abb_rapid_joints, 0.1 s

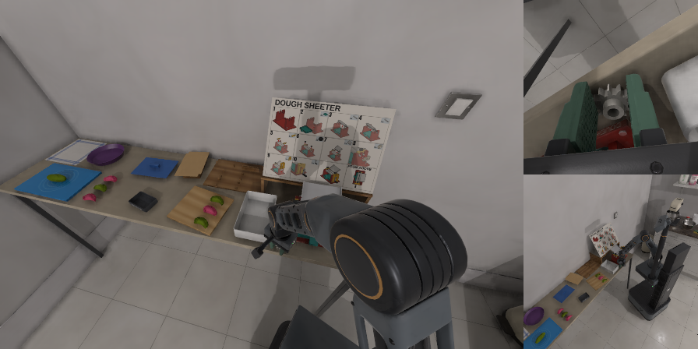R joints -54 28 115 0 37 58, 300 331 22, 0 0 -100, 7 100 0, 28. Torso joints 437. Base. Head 33 44. Camera 9 212 669, 60 39 -69, 55 -84 0
MoveAbsJ [-53.9,28.3,115.2,0.4,36.6,57.9], vmax, fine, tool0;
g_MoveTo 28.3;
Set_torso [436.7];
Set_base [0.0,0.0,0.0];
Set_head [33.2,43.9];

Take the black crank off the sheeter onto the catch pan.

MoveAbsJ [-53.9,27.6,115.2,0.4,37.3,57.9], vmax, fine, tool0;
